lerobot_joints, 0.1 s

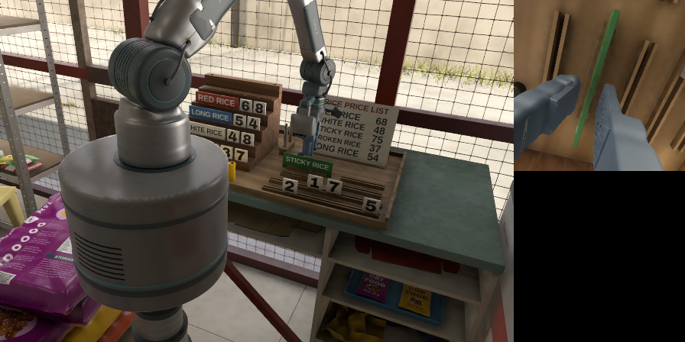R joints 24 44 109 0 27 -115, 503 -208 84, 0 0 -100, -100 -1 0, 20. Torso joints 261. Base. Camera -620 -513 594, 82 35 -45, 41 -91 5
{"j1.pos": 23.8, "j2.pos": 44.1, "j3.pos": 109.3, "j4.pos": 0.4, "j5.pos": 26.6, "j6.pos": -114.9, "grip.pos": 22, "t1.pos": 261.3, "forward.pos": 0.0, "left.pos": 0.0, "turn_left.pos": 0.0}

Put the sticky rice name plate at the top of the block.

{"j1.pos": 23.7, "j2.pos": 45.7, "j3.pos": 108.8, "j4.pos": 0.4, "j5.pos": 25.6, "j6.pos": -114.8, "grip.pos": 22, "t1.pos": 261.2, "forward.pos": 0.2, "left.pos": 0.1, "turn_left.pos": 0.0}
